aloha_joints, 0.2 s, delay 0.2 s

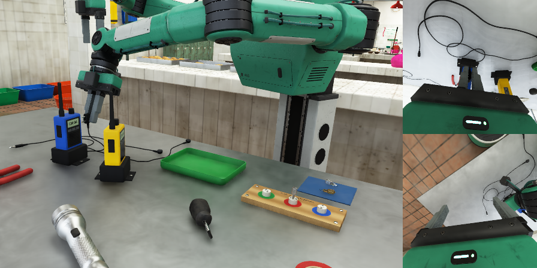R joints 109 55 -94 100 -77 100 -135, 576 -323 1136, 0 0 -100, 0 100 0, 110. L joints 92 -6 -104 68 -107 84 -71, 669 -113 943, 37 21 -91, -53 85 -1, 9. Torso joints 640. Camera 960 746 1174, -59 -76 -29, -80 60 4
[1.609, -0.110, -1.811, 1.188, -1.870, 1.473, -1.234, 0.08, 1.909, 0.961, -1.641, 1.742, -1.346, 1.740, -2.348, 1.00, 0.640]

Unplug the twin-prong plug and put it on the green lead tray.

[1.670, -0.034, -1.698, 1.253, -1.746, 1.551, -1.145, 0.00, 1.909, 0.959, -1.641, 1.739, -1.346, 1.740, -2.350, 1.00, 0.640]
